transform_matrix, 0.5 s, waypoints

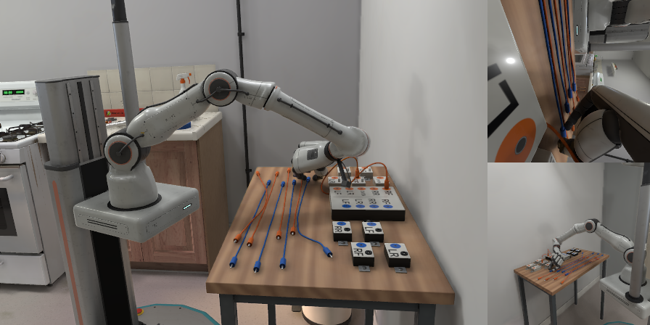R 500 413 880, -26 74 -62, -95 -30 3, 6, tips 21 47 176, 22 87 178, 9 62 105, -14 57 94, -31 55 85. Base. Camera 1008 -888 1347, -49 83 -28, 87 50 -6
matrix: 0.166 -0.952 -0.255 0.500 -0.597 -0.303 0.743 0.413 -0.785 0.029 -0.619 0.880; gripper: 0.006; thumb: 0.021 0.047 0.176; index: 0.022 0.087 0.178; middle: 0.009 0.062 0.105; ring: -0.014 0.057 0.094; little: -0.031 0.055 0.085
base: 0.000 0.000 0.000

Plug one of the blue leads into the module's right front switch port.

matrix: 0.166 -0.953 -0.253 0.499 -0.597 -0.302 0.743 0.413 -0.785 0.028 -0.619 0.874; gripper: 0.003; thumb: 0.021 0.051 0.176; index: 0.022 0.082 0.178; little: -0.030 0.055 0.085
